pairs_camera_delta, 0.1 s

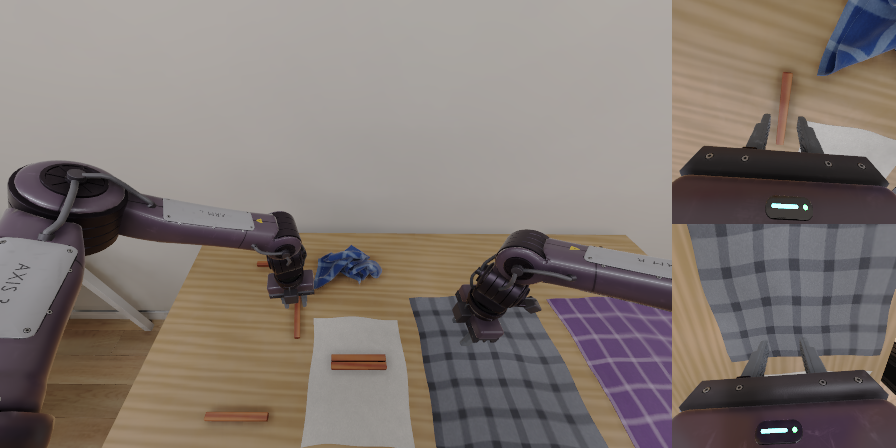R 305 258 611, 0 70 71, 0 71 -70, 44. L -112 218 700, 0 71 71, 99 -8 8, 38. Base. Head 0 45. Camera 1533, 0 -70 -71

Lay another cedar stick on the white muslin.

R: position x=+0 y=+0 z=+0 | L: position x=+0 y=+7 z=+5 rotation rx=+0.4 ry=+0.3 rz=+0.4 | base forward=+0 left=+0 turn_left=+0.0 | head pan=+0.1 tilt=+0.0
